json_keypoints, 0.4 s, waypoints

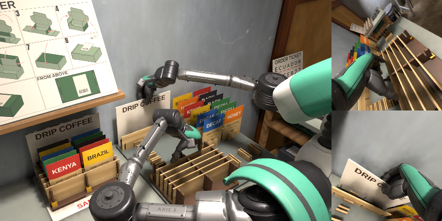R 753 43 191, 20 -1 -98, 98 -1 20, 8, tips 15 35 124, 24 59 126, 6 59 125, -10 40 66, -21 39 60. L 477 48 110, 17 0 -99, 1 100 1, 72, tips 15 13 123, 15 -105 124, 6 -44 75, -10 -40 66, -21 -39 59. Base. Camera -143 596 784, 69 -50 -52, -58 -81 2
{"right": {"points": [728.2, 44.1, 308.1, 738.9, 43.2, 187.8, 766.6, 43.0, 193.6], "thumb": [15.1, 35.5, 123.9], "index": [23.9, 59.1, 125.8], "middle": [6.2, 58.6, 125.2], "ring": [-9.8, 40.0, 66.1], "little": [-21.1, 39.3, 59.9]}, "left": {"points": [456.4, 48.0, 228.6, 477.5, 94.4, 110.6, 476.2, 2.2, 110.2], "thumb": [14.8, 12.5, 122.6], "index": [15.0, -105.5, 123.7], "middle": [6.1, -43.8, 74.7], "ring": [-10.0, -40.1, 65.7], "little": [-21.3, -39.0, 59.1]}, "base": [0.0, 0.0, 0.000]}

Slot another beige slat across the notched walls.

{"right": {"points": [728.1, 44.1, 308.8, 738.9, 43.2, 188.5, 766.4, 43.1, 194.2], "thumb": [14.3, 35.8, 123.9], "middle": [6.2, 58.0, 125.2], "ring": [-9.8, 39.9, 66.0], "little": [-21.7, 39.4, 59.5]}, "left": {"points": [456.3, 49.2, 217.1, 477.6, 94.2, 98.7, 476.3, 3.0, 99.0], "thumb": [15.7, 11.2, 123.1], "index": [15.7, -105.2, 123.5], "middle": [6.1, -43.8, 74.6], "ring": [-10.1, -40.3, 64.9], "little": [-21.0, -39.0, 59.1]}, "base": [0.1, 0.1, 0.000]}
